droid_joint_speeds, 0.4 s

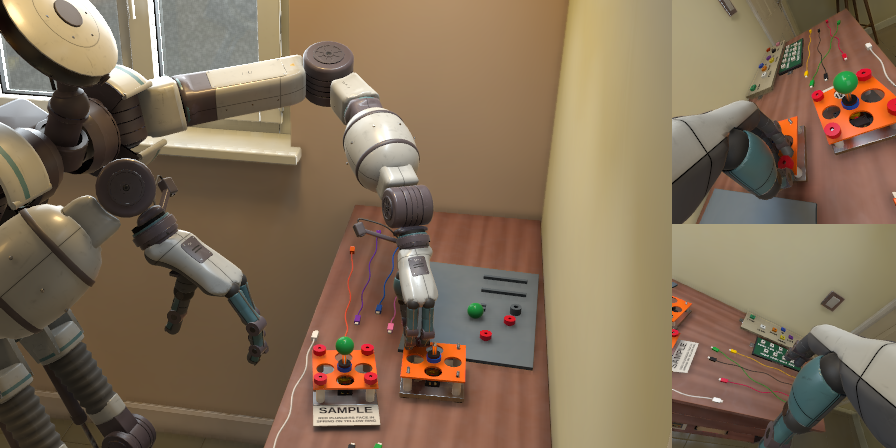R joints 83 65 -30 126 -113 98 -135, 618 -331 318, 0 0 -100, 100 0 0, 119, tips 21 -14 152, 30 130 154, 6 130 155. L joints 126 47 -117 99 97 -33 -4, 769 145 72, 0 0 -100, -63 78 0, 13, tips 22 -43 152, 34 -79 154, 9 -74 153. Torso joints 466. Base. Camera 1216 -1279 1059, -35 82 -45, 92 40 1

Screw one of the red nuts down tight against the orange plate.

[0.00, 0.00, 0.00, 0.00, 0.00, 0.00, 0.00, 0.00, 0.000, 0.000, 0.000, 0.000, 0.000, 0.000, 0.000, 0.000, 0.000, -0.61, -0.05, 0.87, -0.41, 0.58, -0.81, -1.60, 1.00, 0.002, -0.004, 0.000, 0.000, 0.000, 0.000, -0.002, 0.000, 0.002, 0.000, 0.000, 0.000, 0.000]
